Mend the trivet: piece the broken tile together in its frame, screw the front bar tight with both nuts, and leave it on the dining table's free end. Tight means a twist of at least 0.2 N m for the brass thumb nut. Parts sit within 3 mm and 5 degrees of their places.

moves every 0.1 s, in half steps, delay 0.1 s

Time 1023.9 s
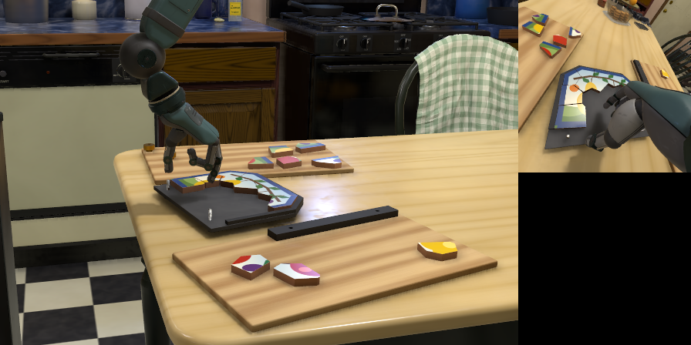C517 R480597560483596523598519493043t515507624i515587626m506543574e498461555

R607498436491512495500
R609500435491508495500
R609500433489506495500
R611498433489504495500
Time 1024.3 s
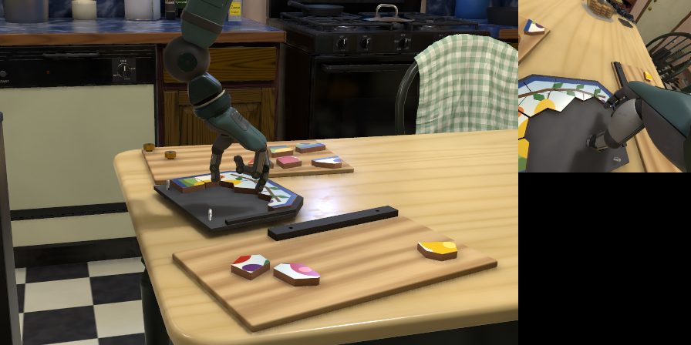C517 R503597547487598518597516484043t515507624i515587626m506543574e501455539

R609498433489502495500
R609498433489500495500
R607498436489498495500
R607498436489496495500
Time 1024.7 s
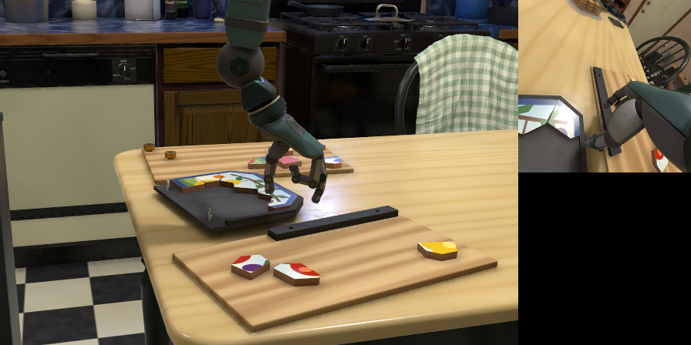C517 R527597533490599511598512482043t515507624i515587626m506543574e501454528

R609500435489494495500
R609500435489494495500
R606500438489494495500
R606500438489492493500
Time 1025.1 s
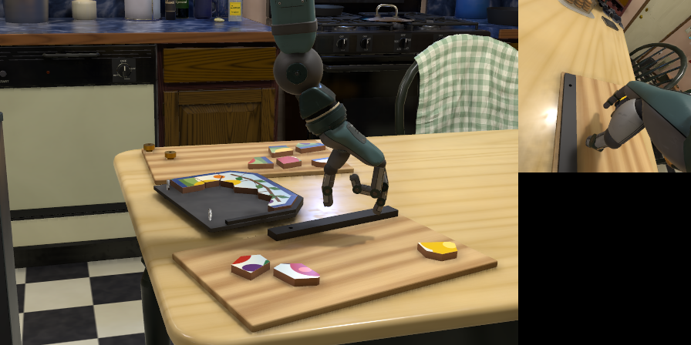C517 R550597520493600503599508485043t515507624i515587626m506543574e500459521

R602502440487492493500
R589506448487490493500
R570510458489490493500
R545510473491494493500
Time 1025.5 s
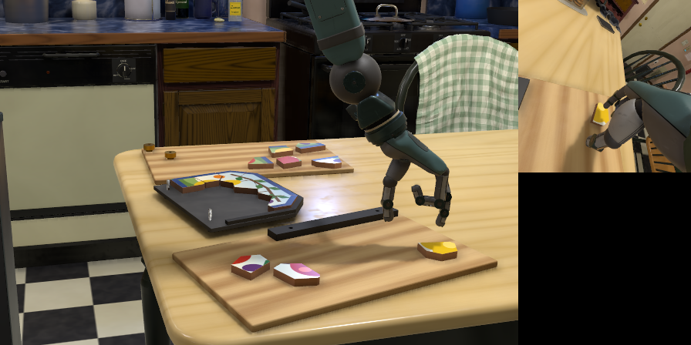C517 R571598508496600494600503492043t515507624i515587626m506543574e499470517

R524506485495496494500
R509504495
R504502498498498498500
hold
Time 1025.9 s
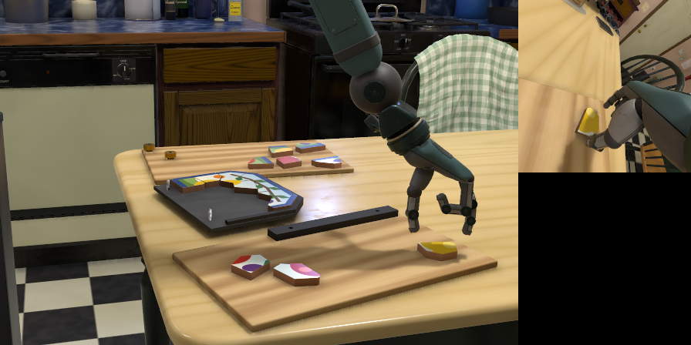C517 R576599505499600490600500494043t515507624i515587626m506543574e499473517

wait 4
R500500502
hold
hold
hold
R500502500
R500506500
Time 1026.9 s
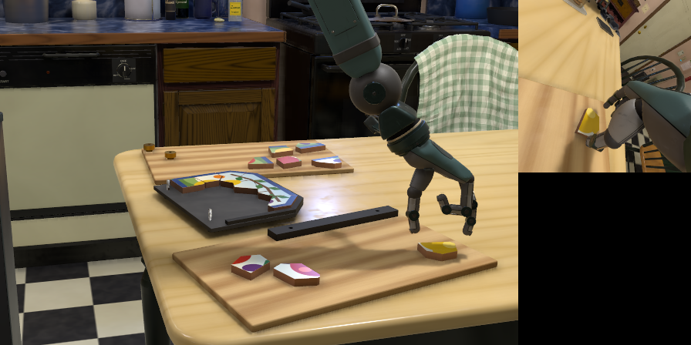C517 R576599505500599490600500495043t515507624i515587626m506543574e499474517

R500518500
R500526502
R500530502
R500530500t500501500i500501500
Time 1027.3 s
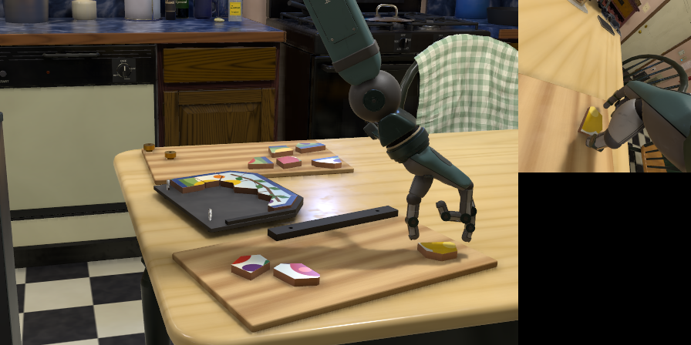C517 R576603505499599490600500495043t515507624i515587626m506543574e498479517

R500522500500502500500t500505500i500497500
R500510500t500501500i500498500
R500504500500500500500t500504500i500496500
Rt500499500i500500499
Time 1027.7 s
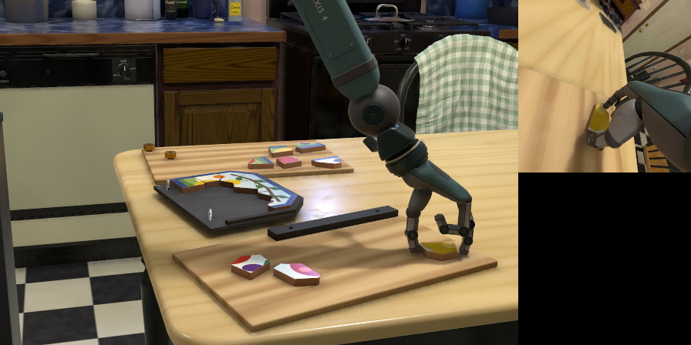C517 R576607505499600490600500494039t515510624i515585626m506543574e497483517

hold
Rt500503500i500495500
hold
Rt500504500i500494501
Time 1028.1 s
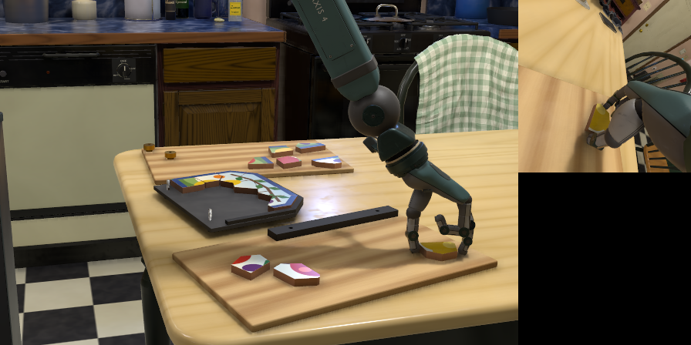C517 R576607505499600490600500494035t515512624i515580625m506543574e497483517

Rt500504500i500495500
Rt501500500i500499500
Rt501504499i501495499m500500499
Rt501510499i501490499m500500497
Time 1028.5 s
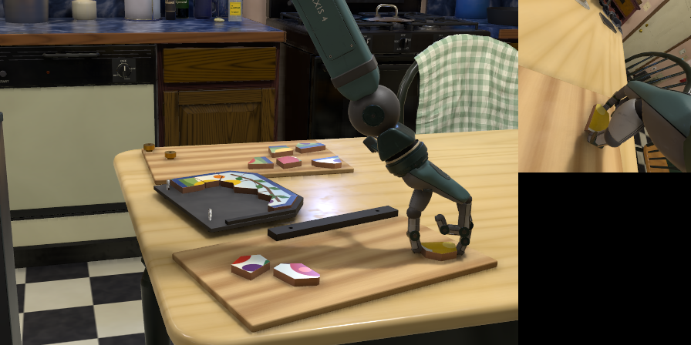C517 R576607505499600490600500494033t515513624i515578625m506543574e497483517

Rt500513498i501487498
Rm500500497
Rt500514498i501486498m500500497
Rm500500497
Rm500500497
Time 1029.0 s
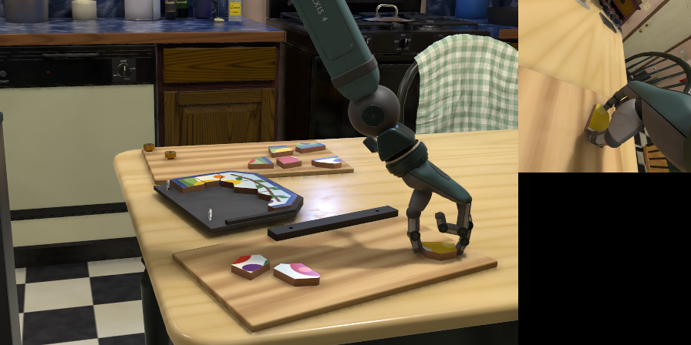C517 R576607505499600490600500494031t515515624i515577625m506544569e497483517

Rm500500497
hold
R500500500496496500500m500500497
R500500502492488499500
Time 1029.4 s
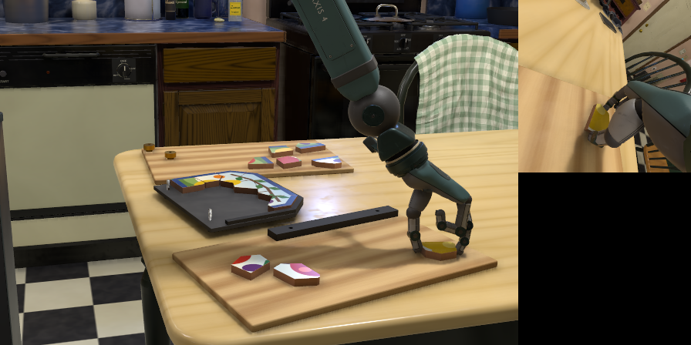C517 R576607505499599490600500495031t515515624i515577625m506544566e497483518

R498500504480474498500
R496500504470460497500m500501498
R497502506461452494500
R495502507459452491500
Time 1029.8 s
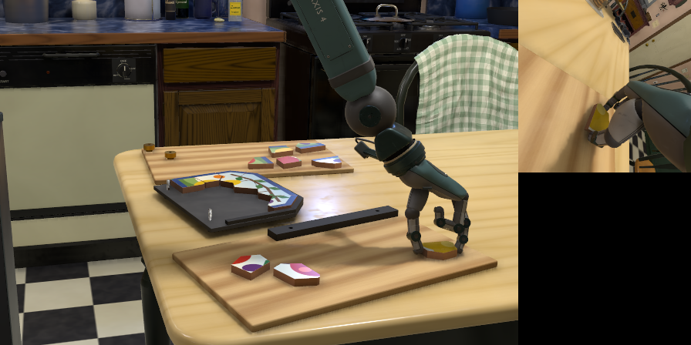C517 R576607505505596473599499517031t515515624i515577625m506544563e497483519

R493504507460456488500
R494504505464464486500
R494504503475476489500
R496502500487488493500t500510499i502489499
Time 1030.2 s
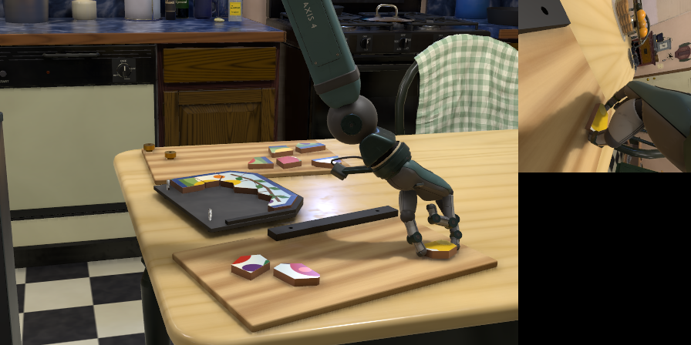C517 R576607505525584452589500545031t515515624i514577625m506545563e497483521

R500502500496496498500t500503500i501496500
Rt500499500i500501500
Rt500497500i499503500
Rt500495500i499505500
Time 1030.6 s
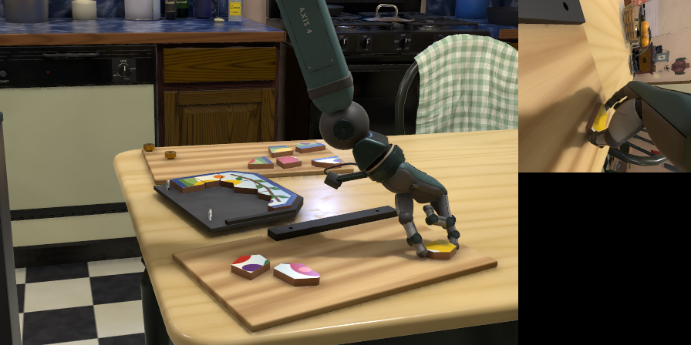C517 R576607506527582450588500548033t515513624i515579625m506545563e497484521

Rt500493500i500507500m500499505
Rt500496500i501505500m500498507
Rt500499500i501502500m500499509
Rm500500506
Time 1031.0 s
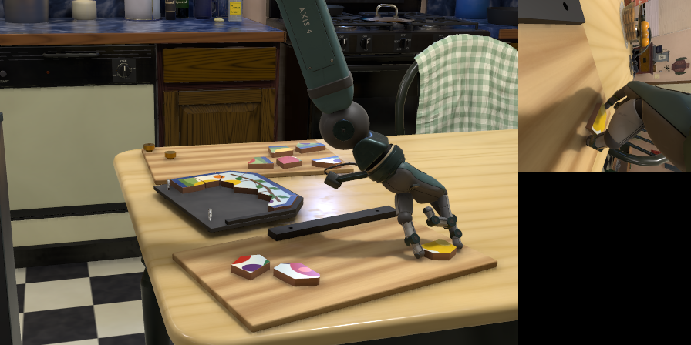C517 R576607505527582450588500548041t515508624i515585625m506543568e497484521

Rm500501504
hold
hold
R500494500504504502500m500500501
